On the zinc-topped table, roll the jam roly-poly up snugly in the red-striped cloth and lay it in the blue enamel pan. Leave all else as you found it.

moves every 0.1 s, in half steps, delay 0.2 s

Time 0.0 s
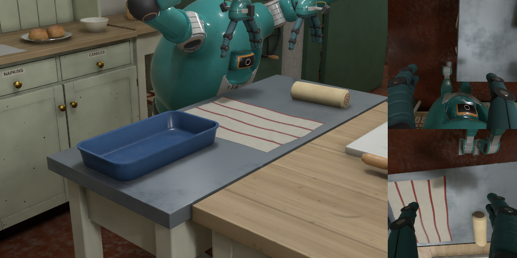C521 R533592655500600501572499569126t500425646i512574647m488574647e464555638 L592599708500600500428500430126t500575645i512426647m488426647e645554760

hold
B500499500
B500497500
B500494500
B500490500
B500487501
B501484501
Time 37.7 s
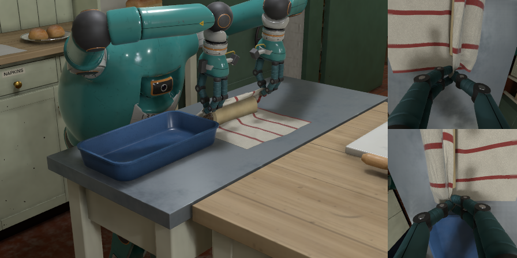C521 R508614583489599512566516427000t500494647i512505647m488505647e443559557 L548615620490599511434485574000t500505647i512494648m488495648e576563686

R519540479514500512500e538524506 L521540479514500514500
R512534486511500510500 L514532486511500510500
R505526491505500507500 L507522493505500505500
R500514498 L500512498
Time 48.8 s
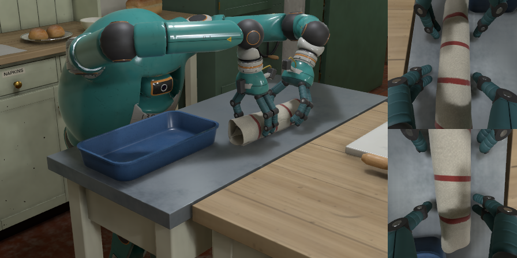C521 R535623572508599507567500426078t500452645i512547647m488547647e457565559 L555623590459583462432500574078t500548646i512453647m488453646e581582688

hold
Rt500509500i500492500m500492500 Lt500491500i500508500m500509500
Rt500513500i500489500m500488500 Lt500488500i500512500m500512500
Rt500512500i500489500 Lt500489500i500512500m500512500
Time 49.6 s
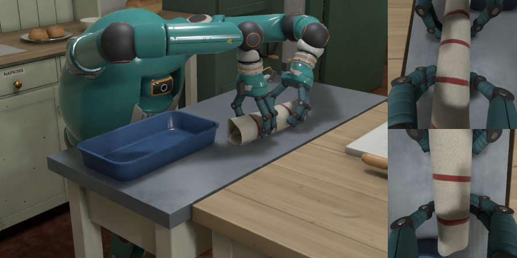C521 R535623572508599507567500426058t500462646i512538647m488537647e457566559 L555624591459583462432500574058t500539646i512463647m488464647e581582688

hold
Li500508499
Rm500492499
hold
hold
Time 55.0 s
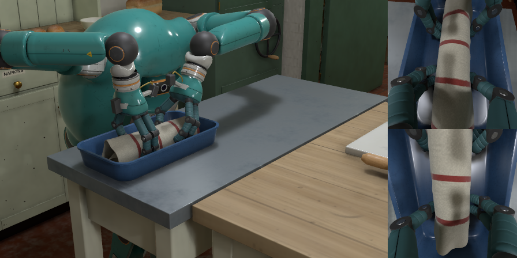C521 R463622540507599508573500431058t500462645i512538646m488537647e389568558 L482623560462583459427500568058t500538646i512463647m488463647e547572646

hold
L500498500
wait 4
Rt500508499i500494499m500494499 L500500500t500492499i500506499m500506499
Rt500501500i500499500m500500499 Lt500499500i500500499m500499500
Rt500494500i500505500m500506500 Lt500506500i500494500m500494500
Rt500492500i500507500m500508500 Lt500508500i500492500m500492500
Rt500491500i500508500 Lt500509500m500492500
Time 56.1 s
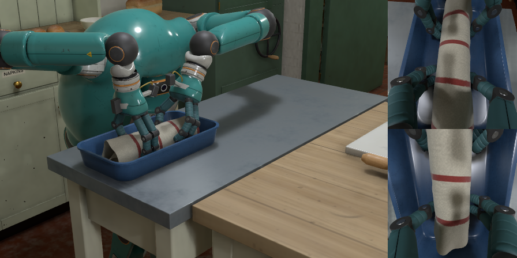C521 R463622540507599508573500431059t500462645i512538646m488537646e389568558 L482622560462583459427500568058t500538646i512463647m488463647e547572646

R500502500t500495500 Lt500505500m500496500
Rt500498500i500502500 Lt500502500
R500500500
R500494500i500499500 L500496500
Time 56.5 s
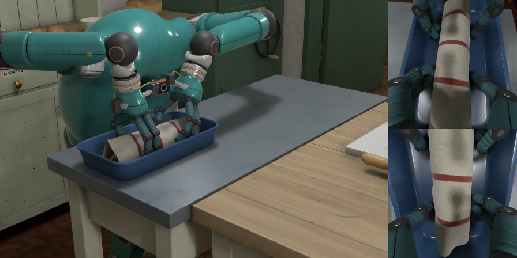C521 R463622540507599508573500431075t500453645i512546646m488545646e389568558 L482622560462583459427500568074t500546646i512455647m488455647e547572646

R498484500 L502490502
R498468498 L504474503
R497452495 L503456505500502500500
R495442495 L503442505
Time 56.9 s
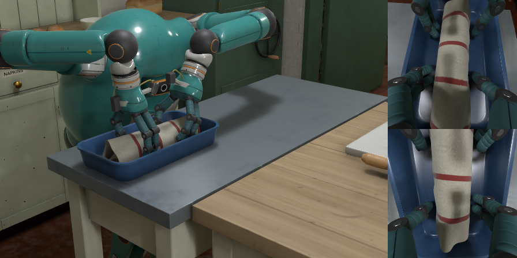C521 R462620540507599508573500431075t500454645i512545646m488545646e389567558 L482621560462583460427500568074t500546646i512455647m488455647e547571646

R492438497500502500500 L503438509
R484440500 L499438518
R471444506 L495444532
R458450510 L491450545500502500500
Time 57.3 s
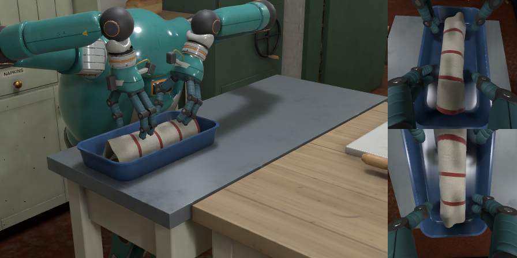C521 R461607539507599508572500431075t500454645i512545646m488545646e389566558 L483608561462583460428500569074t500546646i512455647m488455647e547566647

R449454515 L488458555
R453466515 L486466551
R466476511 L490476537
R481488505 L495486519
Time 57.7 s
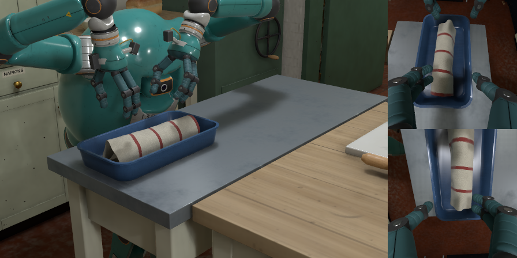C521 R452596542508599508572500431075t500454645i512545646m488545646e384565561 L481598571461583460428500569074t500546646i512455647m488455647e550559652

R494496501 L499496508
hold
hold
R500500500 L500500498
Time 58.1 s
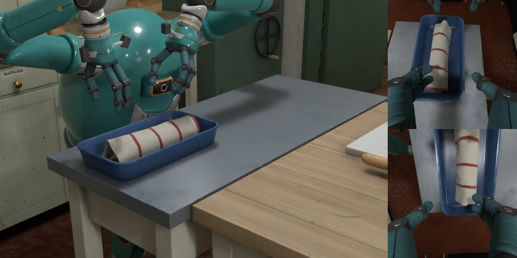C521 R448594543507599508572500431075t500454645i512545646m488545646e381566563 L480595575461583460428500569074t500546646i512455647m488455647e551556655

R500500500498500500500
hold
R500500500500500500500
hold
hold
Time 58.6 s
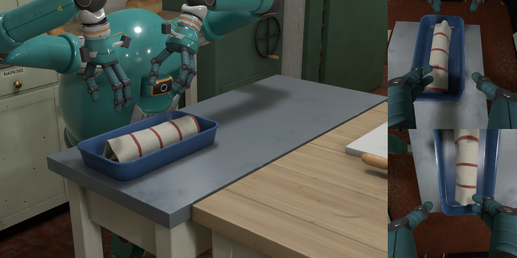C521 R448594543507599507572499431075t500454645i512545646m488545646e381566563 L480595575461583460428500570074t500546646i512455647m488455647e551557655

hold
hold
hold
hold
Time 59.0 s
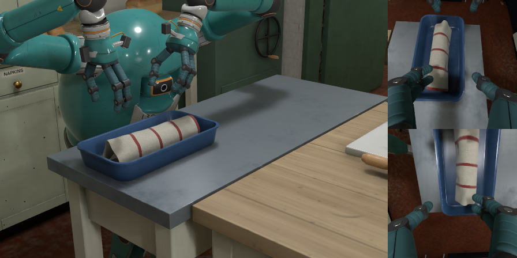C521 R448594543507599507572500431075t500454645i512545646m488545646e381566563 L480595575461583460428500570074t500546646i512455647m488455647e551557655

hold
hold
hold
hold
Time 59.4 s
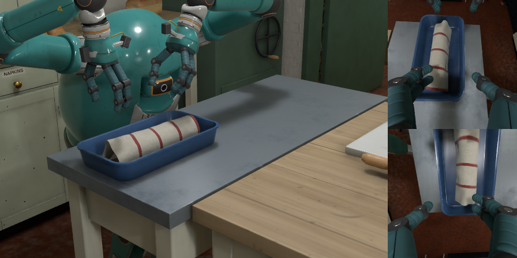C521 R448594543507599507572500431075t500454645i512545646m488545646e381566563 L480595575461583460428500570074t500546646i512455647m488455647e551557655

done
